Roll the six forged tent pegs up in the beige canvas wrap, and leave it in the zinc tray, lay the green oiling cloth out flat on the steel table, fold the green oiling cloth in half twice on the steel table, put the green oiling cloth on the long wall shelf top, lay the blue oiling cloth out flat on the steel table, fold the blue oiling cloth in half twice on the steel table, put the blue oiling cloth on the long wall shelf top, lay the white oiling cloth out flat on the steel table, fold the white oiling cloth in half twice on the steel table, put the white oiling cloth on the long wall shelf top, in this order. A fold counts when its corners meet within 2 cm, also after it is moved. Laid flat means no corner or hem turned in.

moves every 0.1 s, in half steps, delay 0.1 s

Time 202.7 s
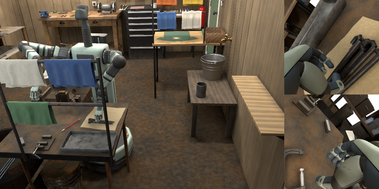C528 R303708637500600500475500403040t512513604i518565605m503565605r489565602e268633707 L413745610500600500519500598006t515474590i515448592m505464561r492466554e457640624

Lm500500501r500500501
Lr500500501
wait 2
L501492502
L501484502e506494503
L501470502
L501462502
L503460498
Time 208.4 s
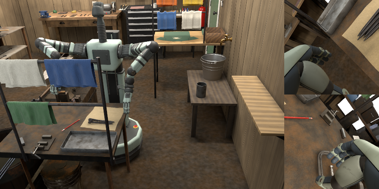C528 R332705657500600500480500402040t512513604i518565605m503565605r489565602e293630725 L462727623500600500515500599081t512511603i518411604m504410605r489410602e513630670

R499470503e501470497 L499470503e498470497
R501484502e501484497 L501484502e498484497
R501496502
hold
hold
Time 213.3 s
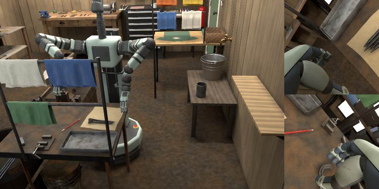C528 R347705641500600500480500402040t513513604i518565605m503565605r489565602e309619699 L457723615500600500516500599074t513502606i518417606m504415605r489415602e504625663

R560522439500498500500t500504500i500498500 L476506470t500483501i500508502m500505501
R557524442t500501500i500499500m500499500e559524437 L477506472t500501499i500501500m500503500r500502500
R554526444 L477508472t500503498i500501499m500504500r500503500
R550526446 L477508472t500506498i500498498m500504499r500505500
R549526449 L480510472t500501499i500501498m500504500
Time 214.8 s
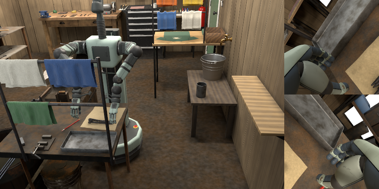C528 R381727603500600500483500402034t513516604i518563606m503562605r489564602e348639670 L441732594500600501517500598046t513486604i517426606m504430605r490428602e483634652

R520536479 L484524484t500505501i500503500m500503501r500505500
R517538481 L485526486i500506500m500503500r500504500
R513538483 L486526487t500497500i500505500m500504500r500504500e483536494
R511536487 L487526489i500505500
R509530492 L491522492t500494499m500502499
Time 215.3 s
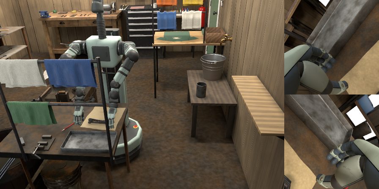C528 R386739597500600500482500402034t513516604i518562605m503562605r489564602e359651669 L436740588500600501517500598039t513486605i517433605m504436605r490435602e476643649

R502520496 L493514495t501482496i500510498m500506498
R500510500 L496508498t499500500i500502500m500501500
R498504501 Lt500505501
R499500503
hold
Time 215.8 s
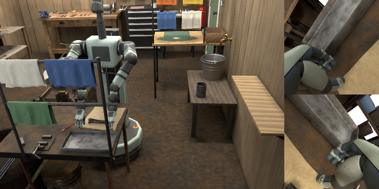C528 R387743595500600500482500402034t513516604i518562605m503562605r489564602e361655669 L435743587500600501517500598029t513480604i517439605m504439605r490436602e475646649

hold
Lt500501500
hold
L498498504
R498498504 L497498502
hold
L499498503500502500500
hold
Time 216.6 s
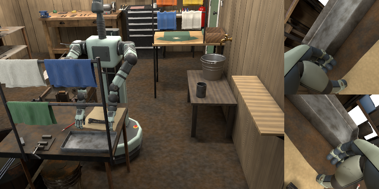C528 R387743595500600500482500402034t513516604i518562605m503562605r489564602e361655669 L435743587500600500517500598034t513484604i517438605m504438605r490436602e474646649

hold
R499500503 L499500503
R499502503 L498502501
R500508504 L498506501
R501510506 L498510501497500499500
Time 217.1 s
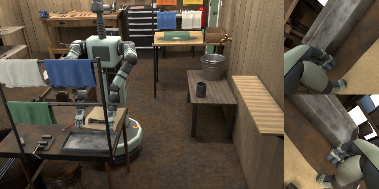C528 R387744595500600500482500402034t513516604i518562605m503562605r489564602e361655669 L435744587500600500518500598034t513484604i517438605m504438605r490436602e474646649

R502512508 L499512503
R503512505498500501500 L499510503
R502508503 L498506501
R500504504 L498504501
Ri500501500
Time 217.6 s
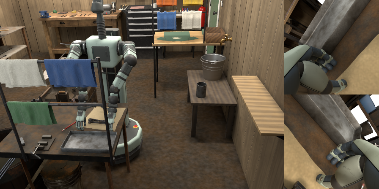C528 R388746596500600499482499402034t513516604i518562605m503562605r489564602e362657669 L435746587500600499518501598034t513484604i517438605m504438605r490436602e473648649

hold
R499504503
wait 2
R499504507t500501500i500499500m500499500r500498500 L498502505t500498500i500502500m500501500r500502500
R500504509t500503500i500498500r500495500 L499500507t500495500r500505500
R500504509t502516497i500491499m500495499r500494500 L500500509t502482496i500510498m500505499r500506500
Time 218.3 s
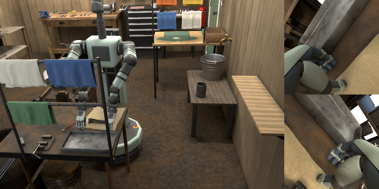C528 R388746596500600499482499402032t512518604i518562605m503562605r489562602e362657669 L435747587500600499518501598031t512482604i517439605m504439605r490439602e473648649

R500502509t502523493i499486497m500493498r500495500 L499500507t500499500i500502500m500502500r500502500
R499502510t504531487i499480494m500489497r500496500 L499500507t500499501i500503501m500504501r500503500
R499500510t503525488i499483494m500490497r500495500 L499498507t500499500i500501500m500501500r500504500
R500498509t502515493i500488496m501491498r500495500 L500500509t501483495i500509497m500505498r500505500
R500498509i500487496m501494499r500494500 L502500508t502478492i500513496m500507498r500505500
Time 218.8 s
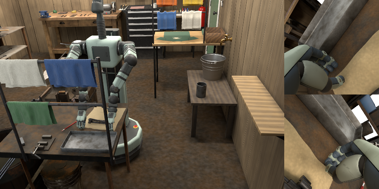C528 R389747598500600499482499402000t514544597i517549603m503548602r489554602e361657669 L435747588500600499518501598014t513471603i517447604m504444604r490445602e474648649

R500498509t501507497i500489496m500497500r500497500 L502498508t503473487i500516494m500509497
R499498510t498485507i500505502m499504503 L500498509t503480489i499513495m500508497r500503500
Rt498487507i500501502m499502504r500498500 L499498507t499514506i500495502m499498502r500503500
R498500508t499491506m500500503r500496500 L499498507t499513507i500498502m500499503r500505500
R498502508t500500502i500498501m500497501r500495500 L499498507t500509506i501499502m500500503r500506500
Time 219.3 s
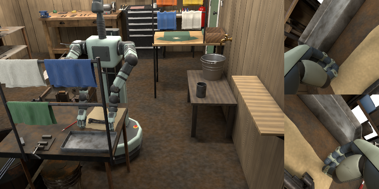C528 R389746599500600499483499402003t512532604i517549605m503547605r489549602e360655669 L435747590500600499518501598003t513465602i517450604m503449604r490451602e475647649

R500502509t500504500i500496500m500496500r500495500 L499498507t500501502i500501501m500503501r500506500
Rt500504500i500495500m500495500r500495500 Lt500497501i500503501m500504501r500506500
Rt500504500i500495500m500495500r500495500 Lt500496500i500504500m500505500r500506500
Rt500504500i500494499m500495500r500495500 Lt500496500i500505500m500505500r500505499
Rt500505500i500494499m500495500r501496500 Lt500495500i500506500m500506500
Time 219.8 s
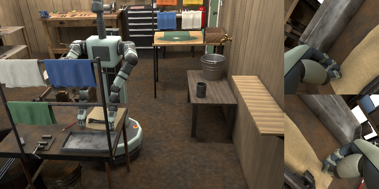C528 R389746600500600499482499402000t512536605i518545606m503542605r489542602e360655669 L435746591500600499518501598000t512465605i517453605m504455606r490459603e475647649

Rm500498500 Lt500495500i500506500m500505500
Rt502519492i499489495m501495497 Li500506498m500506499r500501500
Rt505536481i497479489m502490494r500499500 Lt502486496i499509497m500505498
Rt508543471i496474485m502487492 Lt504469486i498517492m501509495
Rt508539473 Lt508457473i497524486m502512492
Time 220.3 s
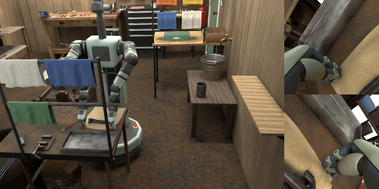C528 R389746600500600499482499402000t511546602i518540605m503537604r490538602e360655669 L435746591500600499518501598000t511462605i518459605m503461605r490462602e475647649

Rt508533475i496477486 Lt509457471i497525485m502513492
Rt508525481m501494497 Lt509461472m503512493
Lt508465474
Ri497480488m501494496
hold
R499500503
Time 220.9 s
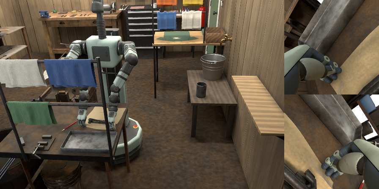C528 R389747600500600499482499402000t510554598i518537603m504532602r490538602e360655669 L435747591500600499518501598000t511453602i518460605m503463604r490462602e475647649

R499502503i497479487 Lt508468476
hold
Lt509472479m501506496
L499498503
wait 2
R498498505 L499496503
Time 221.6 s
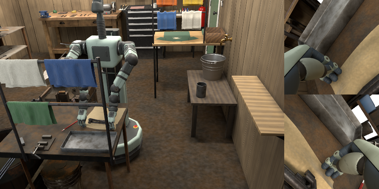C528 R389747600500600499482499402000t510554598i518537604m504532601r490538602e360655669 L436747591500600499518501598000t511448600i518462604m504467602r490462602e476647649

R498496505e496506500 L500492504i497522487
R499490507 L501486506
R500484509 L499482507
R500478509 L500482509
R499480507 L500482509t502513505i500498501m499491504r500496500
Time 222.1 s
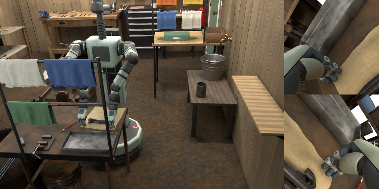C528 R389744602500600499483499402000t510554598i518537604m504532601r490538602e358653669 L436744592500600499518501598000t511448600i518460605m504467602r490462602e477644649

R499486507t502484506i500504502m499510504r500504500 L501486506t502516504i500497501m499491503
R500490504t502482505i500505502 L500490504t501514504m499491503
Rt501483505i501503501m498509503 Lt500512503
Rt500487505i500500499 Lt500507502i500502499m498492503
Rt500487506i501501499m498509503 Lt500509503i501500500
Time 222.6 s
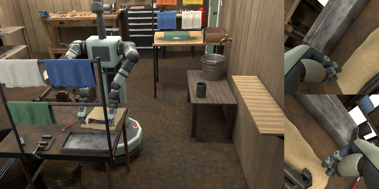C528 R390742602500600500483499402000t511550599i519541605m504533600r490542602e358652669 L436742593500600499518501598000t511453600i519459605m504466600r490458602e478642650

Rt500487506i501502499 Lt500508502i501500500
Rt500486507m498509504 Lt499507502
Rt499486506 Lt499507502i501500500
Rt499490504i501502499m498507503
Rt498487504i502503500m498507503
Rt498487504 Lt498507502
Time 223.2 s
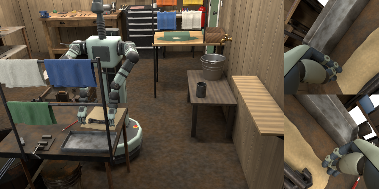C528 R390742602500600500483499402000t512548602i520540602m503537601r490542602e358652669 L436742593500600499518501598000t512454600i520460605m504466600r490458602e478642650

Rt498488504i502502501 L499498503502500499500i501498501m497493504
R499498503502502499500t497488504i501502501r500501500 L498496501t498509502i501497501m498491504r500499500
R498496501503502498500i501503501 L497496499502500499500t497510502i501496501
R498496501504500500500t497485504i501506501m499508502r500504500 L498496501504500500500t497515503i502492502m497487505r500495500
R499494498504500500500t497484504i502508502r500501500 L498498501506498499500t497516504m497488505r500496500
R499496498504500500500i502506501m499508502r500503500 L497496499t496517504i502490503m497486506r500495500
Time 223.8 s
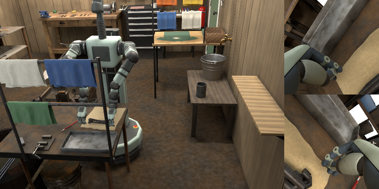C528 R390742602500600502482502402000t512546602i521542602m503540601r490545602e359652669 L436742592500600502518498598000t512456598i520458605m504465599r490455602e477642649

R499496498504500500500i501504501r500500499 L497496499504500500500t496515504i502488502r500499500
R498496501506500499500t497491501i500502500m500504501r500503500 L497496499506500499500t495517504i502491502m497486506r500496500
R500494500505500497500t500497500i499503501r500502500 L497496499506500499500t498507501i500496500m499493501r500498500
R499494498503500498500t501496499i498503501m501504501r500505500 Lt501506501i499498499m499494500r500495500
R500496500504500500500t502498499m501502501r500502500 L498498501503500498500t502502501r500498500
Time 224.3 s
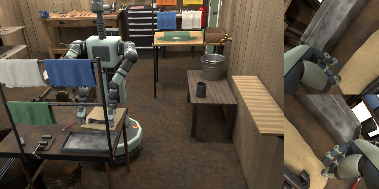C528 R390741601501600507482507402005t509530606i522548604m502547603r490547602e359652669 L435741592501600507517493598011t509472602i523447608m501450604r489450602e475642649

R500496500504500500500t501497499i498502500m501503501r500503500 L499496498506500499500t502504501i498497499m500496500r500495500
R498496501506500499500t501499500i499500501m500501501r500501500 L499496498506500499500t501502501i498499499m500496500r500498500
R497496499t501496500i499503500m500504500r500504500 L497496499504500500500t501504501i498496499m501495500r500495500
R499496498503500498500t501499500i499501500m500501500r500502500 L497496499504500500500t501502501i498498500m499497501r500498500
R500496500506500499500t501496500i499504500m500504500r500504500 L497496499504500500500t501504501i499495500m501496501r500495500
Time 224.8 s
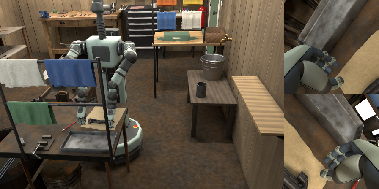C528 R390740601502599511482511402012t511527605i519551605m503551605r490551602e361652669 L435741591502599511517488598020t511477604i520445606m501444604r489445602e474642649

R498496501t501500500i499501501m500501501r500501500 L498498501503500498500t501501500i499499500m501498500r500498500
R498496501504500500500t501497500i499503501m500504501r500504500 L498498501503500498500t501504500i500496500m501497500r500496500
R498496501504500500500t501500499i499500500m501500500r500501500 L498498501504500500500t501500500i499500500m501500500r501500500
Rt500497500i500503500m500503500r500503500 L498496501504500500500t500503500i500497499m501498500r500497500
R498498501502500499500t500494500i500506500m500506500r500506500 Lt500506500i499495499m502495500r500494500
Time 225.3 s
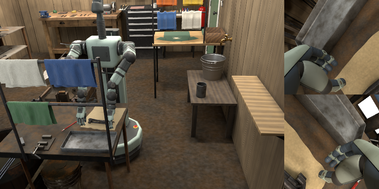C528 R390740600503599516482516403018t512524605i518555606m503555605r489556602e364653669 L435740591503599515517484597029t512481604i518440606m502440605r489440602e472643649

Rt500490500i500509500m500509500r500509500 Lt500509500i500491499m501492500r500491500
Rt500489500i500510500m500510500r500510500 L498498501t501509500i500491500m501492500r500491500
Rt500489500i500510500m500510500r500510500
Lm500497500
hold
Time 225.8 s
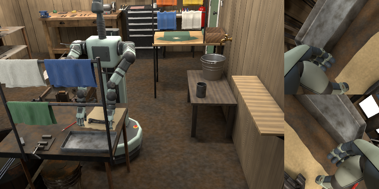C528 R390740600503599517482517403045t512511605i518568606m503568605r489569602e364653669 L435740590503599517517483597048t513491604i518430605m504430605r489429602e471643649

Lt500501500
L499500503
L499504503
L499508503
L499514503
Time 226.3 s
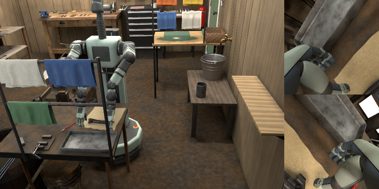C528 R390740600503599517482517403050t512508605i518570606m503570605r489571602e364653669 L435742590503599517517483597050t513492604i518430605m503429605r489429602e471643649

L499516503
L499514503501500497500
L499510503
L499508503500500500500
hold
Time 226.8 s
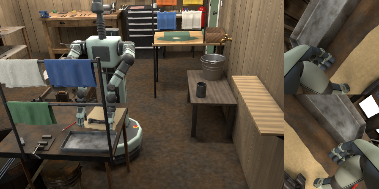C528 R390740600503599517482517403050t512508605i518570606m503570605r489571602e364653669 L435745590504598517517482597050t513492604i518430605m503429605r489429602e469646648

hold
L500500504
hold
L502500508
L501500511
L502500512
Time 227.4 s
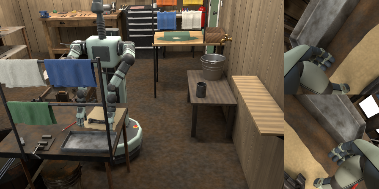C528 R390740600503599517482517403050t512508605i518570606m503570605r489571602e364653669 L435745591503599517517483597051t513492604i518429605m503429605r489429602e470646649

L501500513
L502500515i499501500
L502500515
L502500515
L501500513i500501501
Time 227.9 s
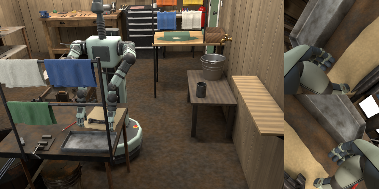C528 R390740600503599517482517403050t512508605i518570606m503570605r489571602e364653669 L435745594503599517517483597051t513492604i517429605m503429605r489429602e472645649

L501500513
L501500513
L502500512i500503500
L502502512
hold
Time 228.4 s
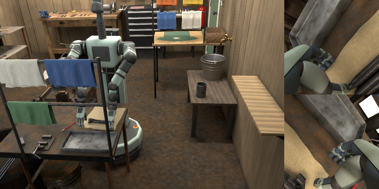C528 R390740600503599517482517403050t512508605i518570606m503570605r489571602e364653669 L436745597503599517517483597050t513492604i517429606m503429605r489429602e474644649

L499500507i501502500
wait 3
Lt500499500r500501500
L499502503t500496500i500504499m500504500r500504500
L499502503497500499500i500501500m500501500r500506500
L499502503t500489500i500505500m500503500r500505500
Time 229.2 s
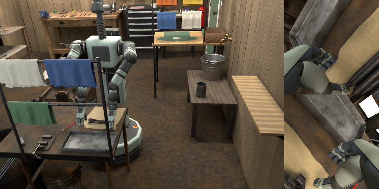C528 R390740600503599517482517403050t512508605i518570606m503570605r489571602e364653669 L436745597503599516517483597046t513490604i518432605m504431605r489431602e474644649

Lt501482497i499509499m500505499r500504500
L498502501t501482496i499511498m500506499r500503500
L498502501498502501500t501481495i500513498m500508499r500505500
Lt501488497m500507500r500506500
L500498500497500499500t501488496i500509498m500508499r500506500
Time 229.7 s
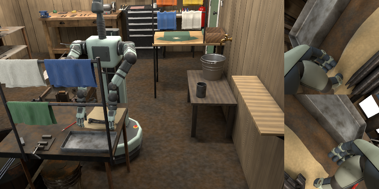C528 R390740600503599517482517403050t512508605i518570606m503570605r489571602e364653669 L436746597503599515518485597016t514469601i517444604m504438604r489438602e474644649

Lt498513505i500496502m500499502r500501500
L498498501498500501500t498515506i500495503m500500502r500502500
L498500501498500501500t499509503i500497501m500499501r500503500
L498500501498500501500t501490497i500507498m500504499r500507500
L499500498497500499500t502478492i500512496m500507498
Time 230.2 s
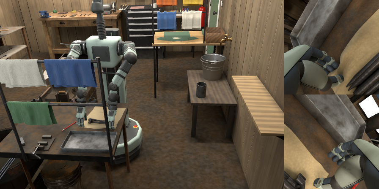C528 R390740600503599517482517403050t512508605i518570606m503570605r489571602e364653669 L436746596503599513518486597016t513473604i517446605m504443605r489444602e474644649

L498500497t502479491i500511496m500507498
L498498497498500501500t502487494i499508498r500502500
L498498497498500501500t502487494i499509497m500503499r500502500
L498498497i499510497r500502500
L498500497497500499500t502487494i500511496m500502500r500502500
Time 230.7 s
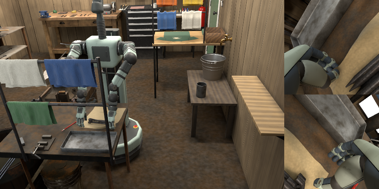C528 R390740600503599517482517403050t512508605i518570606m503570605r489571602e364653669 L436747595503599512518488598000t513461601i517450604m504451603r489450602e473645649

Lm500502500r500502500
L498500501498500501500t502486494i499512496m500503500r500502500
L498500501
Lt503486493i499512496m500503499r500502500
Lt503485492i500513495m500504498r500502500
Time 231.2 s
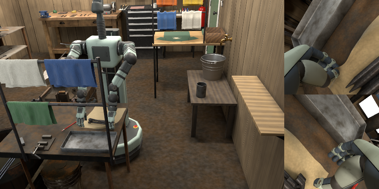C528 R390740600503599517482517403050t512508605i518570606m503570605r489571602e364653669 L435747594502599510518489598000t513461601i518451605m503452604r489454602e473645649

R499498503
hold
Lm501504499
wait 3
Lt503484492
L499496503
L500494504
L500488504r500501500
L500484504i498513495
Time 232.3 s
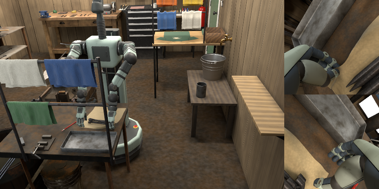C528 R390740600503599517482517403050t512508605i518570606m503570605r489571602e364653669 L436746595502599511518489598000t513460601i519452605m504452604r489455602e474644649

L500482504
L500482504
L500486504
L499490503
hold
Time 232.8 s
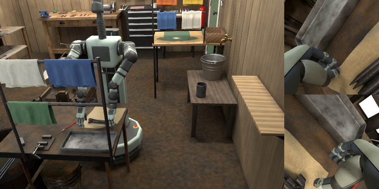C528 R390740600503599517482517403050t512508605i518570606m503570605r489571602e364653669 L436742595502599511518489598000t513460601i519452605m504452604r489455602e475641649

hold
hold
R496498505
R492500507t500502500i500499500m500498500r500498500
R488502507t501504500m500499500
R484502509t501512499i500494500m500497500r500497500
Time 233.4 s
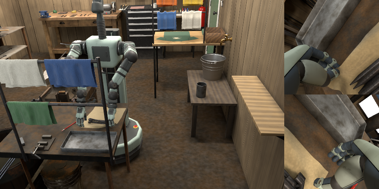C528 R389740600503599517482517403047t512510605i518570606m503569605r489569602e363653669 L436742595502599511518489598000t513460601i519452605m504452604r489455602e475641649

R484504509t500502500i500498500
R486508508t500506499i500496499m500496499
R491512508t500496500i500500499m500499500r500499500
R496514505500498500500i500501500
R499516503
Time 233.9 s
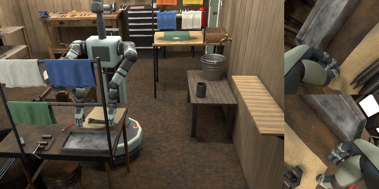C528 R386742601503599517482517403039t513515604i518565605m503566605r489567602e360653669 L436742595502599511518489598000t513460601i519452605m504452604r489455602e475641649

R499516503
R499510503
R499504503
R499502507
R500502509
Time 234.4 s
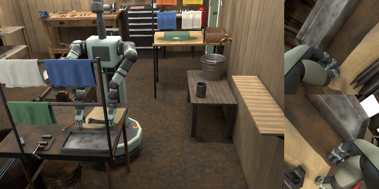C528 R386745601503599517483517403043t513512604i518567605m503567605r489567602e361655669 L436742595502599511518489598000t513460601i519452605m504452604r489455602e475641649

R500502512
R502502515i500499500
R501502518
R502502520i500498500
R502502520
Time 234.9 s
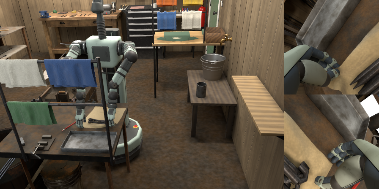C528 R387745604503599516483516403043t513512604i518568605m503567605r489567602e359654669 L436742595502599511518489598000t513460601i519452605m504452604r489455602e475641649

R501502518
R501502513
hold
R499502507
R499502507
Ri500498500
hold
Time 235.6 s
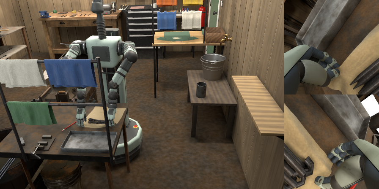C528 R387745606503599516483516403042t513512604i518566605m503567605r489567602e358653669 L436742595502599511518489598000t513460601i519452605m504452604r489455602e475641649

Rt500502500i500498500m500498500r500498500
Rt500504500i500498500m500499500r500495500
R498502505500500500500t500511499i500494500m500497500r500494500
Rt501518497i500490499m500495499r500495500
R498502505498500501500t501518496i500489498m500493499r500496500
R500502504t501518494i500488497m500491498r500495500
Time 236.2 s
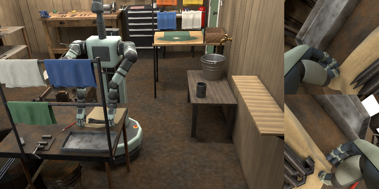C528 R387746606503599516483516403018t514529602i518557604m503561605r490560602e357653669 L436742595502599511518489598000t513460601i519452605m504452604r489455602e475641649

R499500503t501510497i500492498m500493499r500494500
R499500503497500499500t501510497i500492498m500493499r500494500
Ri500494499m500495499r500495500
Rt500507498i499494499m500495499r500496500
R499498503498500501500i499493498m500496499r500496500
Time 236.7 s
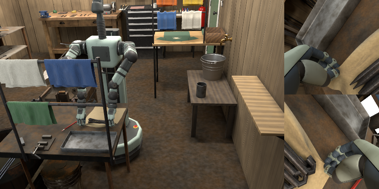C528 R387746606503599514483514403000t514540599i518548603m503551603r490552602e357653669 L436742595502599511518489598000t513460601i519452605m504452604r489455602e475641649

R498500501t501506498i499492498m500496500r500496500
R498500501497500499500t501506498r500496500
R498500501497500499500t502507497i500491497m500497500r500497500
R499498498t502508496i500490496m500497499r500497500
R498500497498500501500t502509496i500489496m500496499
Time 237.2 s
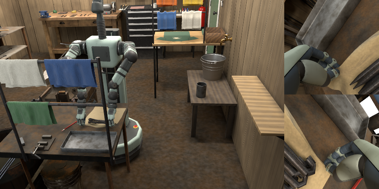C528 R387746606502599512483513402000t513543599i517547604m503546603r489547602e357654669 L436742595502599511518489598000t513460601i519452605m504452604r489455602e475641649

R498500497497500502500r500498500
hold
R499500498497500499500t500490505i500502501m500502502r500497500
Rt500492505i500499501m500499502r500494500
Rt500494504
